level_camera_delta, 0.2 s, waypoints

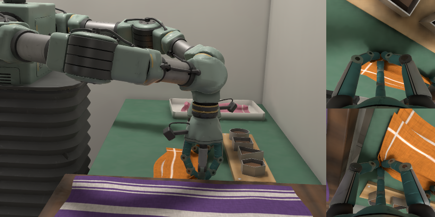R 103 417 1027, 0 100 0, 8 0 100, 4, tips 0 -10 145, 10 5 144, -8 5 143. L 121 417 1225, 0 100 0, 82 0 -57, 3, tips 0 10 145, 7 -6 144, -8 -5 142. Base. Camera 433, 1 24 97, 100 -3 0

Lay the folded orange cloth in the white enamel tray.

R495480500500500500496t500510495i489494494m510494494 L495480501500500500497t500490495i489508493m509505495 B500500500
